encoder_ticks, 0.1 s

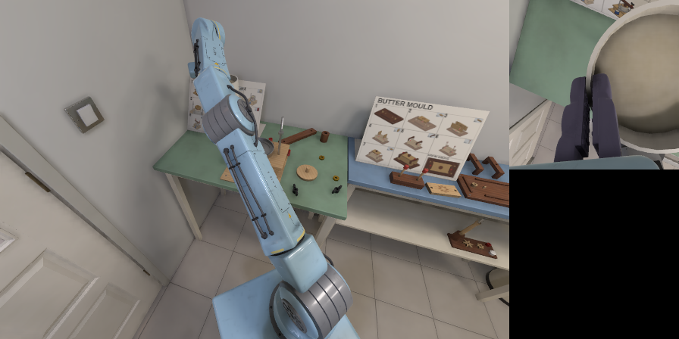R joints -14 53 -51 34 -113 -87 20, 799 -4 358, 49 -6 -87, -13 -99 0, 4. Torso joints 538. Base. Head -23 46. Camera 15 153 677, 64 -27 -72, -39 -92 0
1892,2651,1471,2431,766,1059,2276,4,538,0,0,2048,1786,2570

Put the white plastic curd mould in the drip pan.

1861,2581,1445,2547,748,1083,2211,0,538,0,0,2048,1786,2570
